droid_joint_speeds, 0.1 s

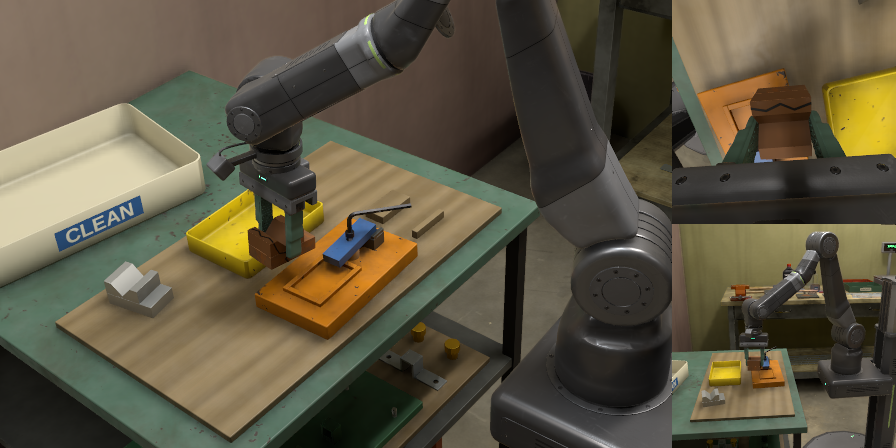R joints -23 30 91 6 56 -61, 500 142 105, 1 10 -100, 99 -16 -1, 50. Torso joints 405. Base. Camera -311 938 939, 54 -61 -58, -78 -62 -7

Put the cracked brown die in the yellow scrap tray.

[0.26, 0.39, -0.57, -0.17, 0.31, 0.58, 0.64, 0.000, 0.000, 0.000, 0.00]
